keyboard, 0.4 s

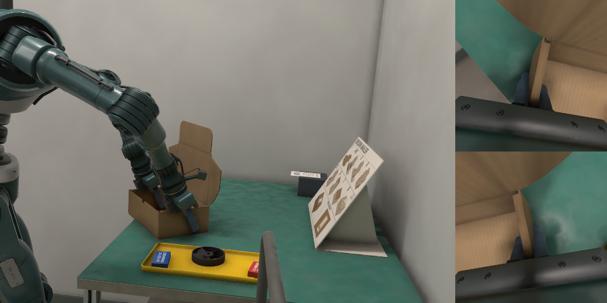R -71 465 1275, 39 89 25, 53 0 -85, 9. L -192 466 1470, 38 89 24, 53 1 -85, 9. Base. Camera 1251, 1 19 98, 100 -6 0

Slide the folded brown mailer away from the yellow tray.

R> d29 r9 w22 e7 x4 L> d53 r8 w34 e7 x9
